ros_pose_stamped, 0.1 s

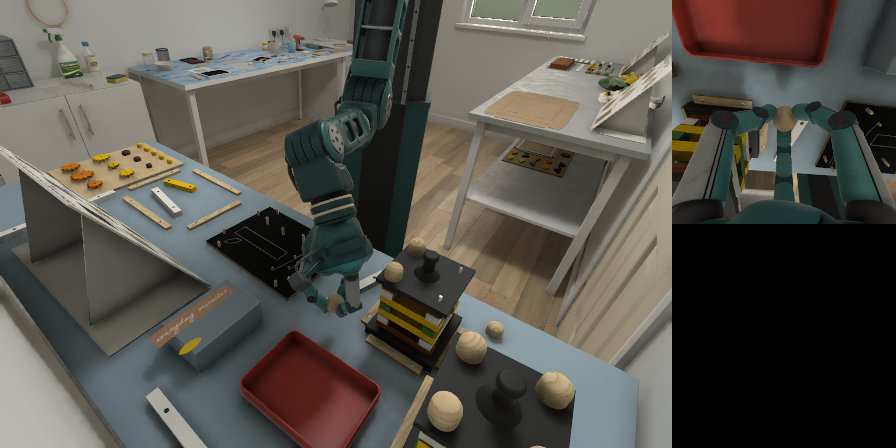R 527 2 78, -1 0 -100, -74 -67 0, 21, tips 0 -18 152, 17 10 152, -17 10 152. Base. Camera 900 75 501, -80 -16 -58, -23 97 3
pose: {position: {x: 0.5273, y: 0.0018, z: 0.0779}, orientation: {x: 0.913, y: -0.407, z: -0.005, w: 0.000}}
gripper: {position: 0.0214}
thumb: {thumb_x: 0.0000, thumb_y: -0.0183, thumb_z: 0.1523}
index: {index_x: 0.0167, index_y: 0.0096, index_z: 0.1521}
middle: {middle_x: -0.0168, middle_y: 0.0097, middle_z: 0.1520}
base: {forward: 0.0000, left: 0.0000, turn_left: 0.000}

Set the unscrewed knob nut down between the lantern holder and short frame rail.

pose: {position: {x: 0.5266, y: 0.0012, z: 0.0428}, orientation: {x: 0.906, y: -0.423, z: 0.001, w: -0.001}}
gripper: {position: 0.0063}
thumb: {thumb_x: 0.0000, thumb_y: -0.0084, thumb_z: 0.1478}
index: {index_x: 0.0067, index_y: 0.0016, index_z: 0.1460}
middle: {middle_x: -0.0058, middle_y: 0.0017, middle_z: 0.1460}
base: {forward: 0.0002, left: 0.0000, turn_left: 0.000}
